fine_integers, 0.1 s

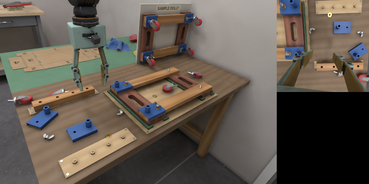R 970 155 918, -2 -1 -100, 17 99 -1, 89. Base. Camera 358 417 1297, 64 -55 -54, -62 -78 7
96980,15549,91766,-2618,-31067,121,8875,0,0,0

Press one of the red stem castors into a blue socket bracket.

101735,19154,91109,-1741,-31370,35,9420,6,-4,-1
